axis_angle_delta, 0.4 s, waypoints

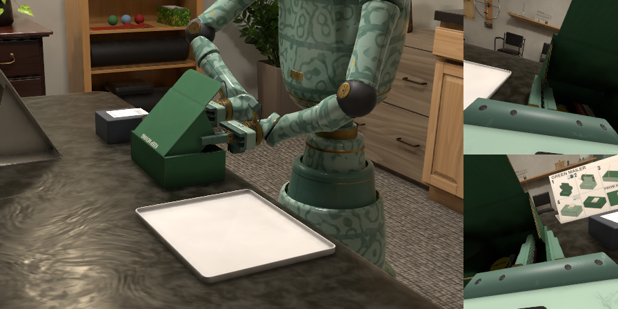R 451 -135 787, 100 -2 -3, -2 -100 -3, 26. L 484 92 785, 100 1 0, 1 -100 2, 2. Base. Camera 1227 1575 1294, -46 -83 -31, -88 48 3

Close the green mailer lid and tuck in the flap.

right position: -3.6 -3.3 2.9; rotation: 0.79 0.40 -0.47 11.0; gripper: 3.4
left position: 0.1 0.1 -0.2; rotation: 0.65 0.53 0.55 1.1; gripper: 0.0
base: 0.0 0.0 0.0
